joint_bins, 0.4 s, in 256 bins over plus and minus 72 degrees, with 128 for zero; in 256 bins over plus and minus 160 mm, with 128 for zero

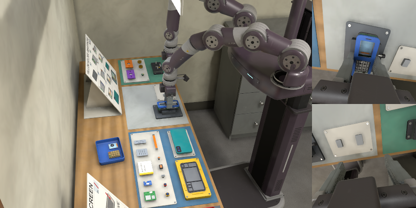R joints 33 66 -16 125 4 5 -30, 354 -381 112, 0 1 -100, -13 -99 -1, 94. L joints -44 74 16 49 1 39 36, 429 -175 57, 1 -2 -100, -13 -99 2, 46. Torso joints 840. Base. Camera 882 1092 1070, -23 -76 -61, -96 29 1

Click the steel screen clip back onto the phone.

128 128 128 128 128 128 128 254 128 131 127 126 128 128 128 98 128 128 128 128
